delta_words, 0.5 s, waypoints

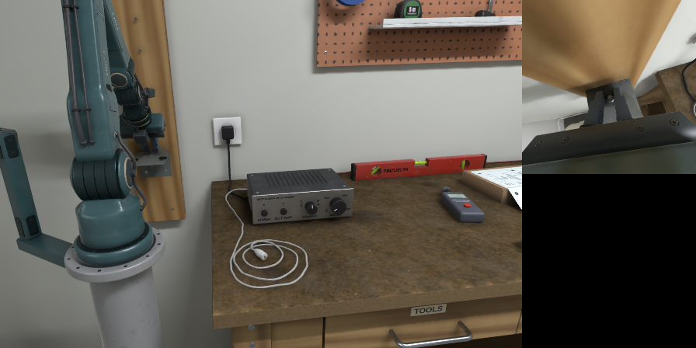R -319 270 1001, -4 77 64, 100 0 6, 19. Camera 1271, -1 34 94, 100 3 0

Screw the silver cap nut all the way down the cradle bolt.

R away 1 ccw 30
